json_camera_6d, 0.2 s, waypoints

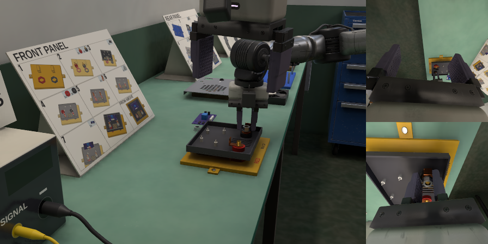R 161 4 1001, 0 94 34, 99 4 -12, 23. L 71 -63 511, -1 92 39, -84 -22 50, 94. Camera 410, 0 -94 -34
{"right": {"position": [0.161, 0.004, 1.001], "rotation": [0.128, -0.339, 0.932, 0.992, 0.045, -0.120], "gripper": 0.023}, "left": {"position": [0.071, -0.063, 0.511], "rotation": [-0.548, 0.321, -0.773, -0.837, -0.222, 0.501], "gripper": 0.094}}

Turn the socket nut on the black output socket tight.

{"right": {"position": [0.159, 0.005, 1.000], "rotation": [-0.385, -0.316, 0.867, 0.923, -0.131, 0.362], "gripper": 0.023}, "left": {"position": [0.071, -0.063, 0.511], "rotation": [-0.546, 0.322, -0.774, -0.838, -0.221, 0.499], "gripper": 0.094}}
